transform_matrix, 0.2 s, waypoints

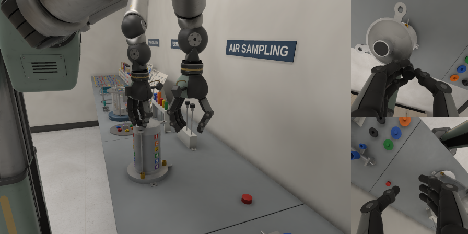R 412 -262 295, 1 0 -100, -70 71 -1, 42, tips 0 -31 145, 23 29 147, 0 29 147, -23 28 146. L 313 -64 251, 0 1 -100, 31 -95 -1, 21, tips 0 19 145, 23 -8 144, 0 -20 147, -23 -9 144. Base. Camera 152 -817 527, 34 88 -32, 93 -36 2
right matrix: -0.711 -0.703 0.008 0.412 -0.703 0.711 -0.002 -0.262 -0.005 -0.007 -1.000 0.295; gripper: 0.042; thumb: 0.000 -0.031 0.145; index: 0.023 0.029 0.147; middle: 0.000 0.029 0.147; ring: -0.023 0.028 0.146
left matrix: 0.951 0.308 0.000 0.313 0.308 -0.951 0.009 -0.064 0.003 -0.009 -1.000 0.251; gripper: 0.021; thumb: 0.000 0.019 0.145; index: 0.023 -0.008 0.144; middle: 0.000 -0.020 0.147; ring: -0.023 -0.009 0.144
base: 0.000 0.000 0.000

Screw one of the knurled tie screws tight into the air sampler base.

right matrix: -0.711 -0.703 0.009 0.411 -0.703 0.711 -0.001 -0.262 -0.006 -0.007 -1.000 0.296; ring: -0.023 0.029 0.146
left matrix: 0.986 -0.166 -0.004 0.309 -0.166 -0.986 -0.001 -0.066 -0.003 0.001 -1.000 0.251; gripper: 0.006; thumb: 0.000 0.006 0.140; middle: 0.000 -0.005 0.142
base: 0.000 0.000 0.001
